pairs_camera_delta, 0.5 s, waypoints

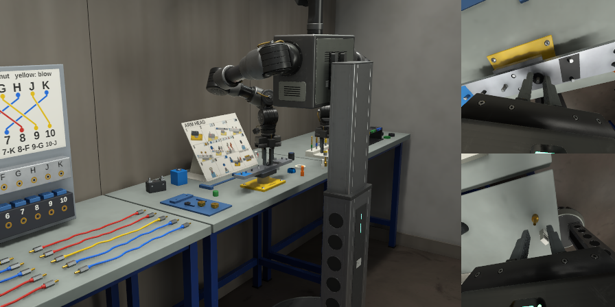R 490 -12 2459, 1 98 21, 79 13 -60, 35. L 168 39 2167, 1 98 22, 92 -10 37, 21. Base. Camera 613, -1 -98 -22

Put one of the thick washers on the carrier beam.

R: position x=+0 y=+0 z=+0 | L: position x=+0 y=+2 z=+0 rotation rx=+0.0 ry=-0.1 rz=+0.5 grip=+15 | base forward=+0 left=+0 turn_left=+0.0
